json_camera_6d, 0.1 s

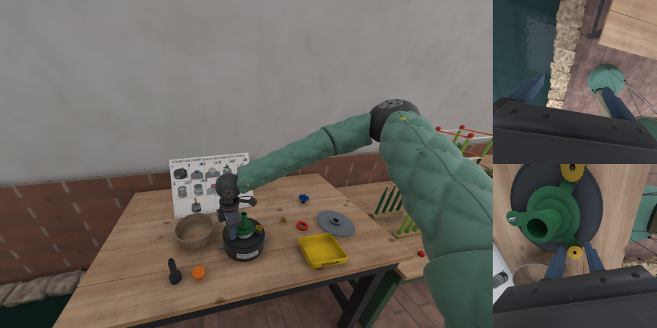R -59 260 664, 0 90 44, 40 40 -82, 36. L -632 218 224, -1 90 44, 98 -9 20, 110. Base. Camera 640, 0 -90 -44
{"right": {"position": [-0.059, 0.260, 0.664], "rotation": [0.916, -0.175, 0.360, 0.401, 0.404, -0.822], "gripper": 0.036}, "left": {"position": [-0.632, 0.218, 0.224], "rotation": [-0.215, -0.429, 0.877, 0.977, -0.090, 0.195], "gripper": 0.110}, "base": [0.000, 0.000, 0.000]}

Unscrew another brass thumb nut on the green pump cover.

{"right": {"position": [-0.058, 0.261, 0.664], "rotation": [0.916, -0.177, 0.360, 0.401, 0.403, -0.822], "gripper": 0.001}, "left": {"position": [-0.632, 0.218, 0.224], "rotation": [-0.215, -0.430, 0.877, 0.977, -0.089, 0.196], "gripper": 0.110}, "base": [0.000, 0.000, 0.000]}
